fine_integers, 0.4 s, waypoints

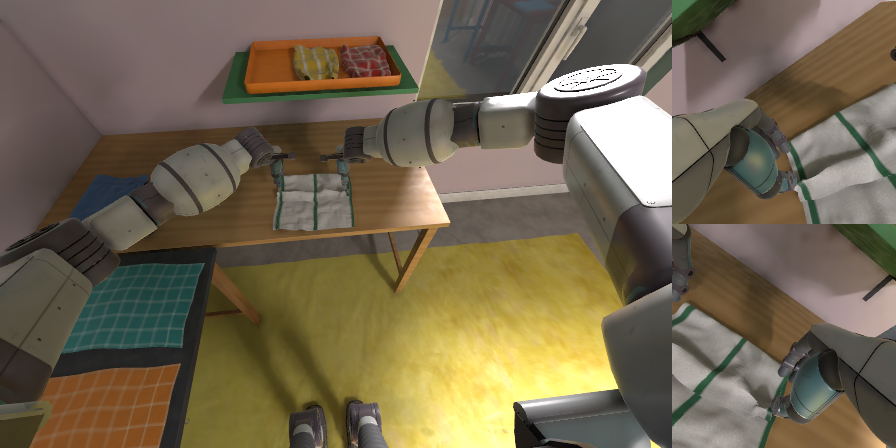R 800 -103 89, 0 0 -100, 100 1 0, 33, tips 21 31 153, 30 85 154, 6 85 154. L 816 137 90, 0 -1 -100, -100 0 0, 32, tips 21 -32 154, 30 -84 155, 6 -84 155. Base. Head -6 54. Camera 114 -7 749, 58 -6 -81, -10 -100 0
80032,-10338,8904,22147,22264,59,3328,2119,3111,15343,2976,8482,15438,569,8475,15431,81579,13738,8967,22235,-22129,89,3176,2119,-3224,15357,2993,-8436,15502,599,-8445,15463,0,0,0,-988,9511

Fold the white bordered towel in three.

86464,-11221,7745,22324,22344,-201,3338,2110,3128,15343,2978,8473,15441,566,8461,15434,87643,13911,7649,22131,-22074,-90,3200,2134,-3197,15361,2990,-8443,15500,603,-8452,15460,-2,0,1,-975,9510
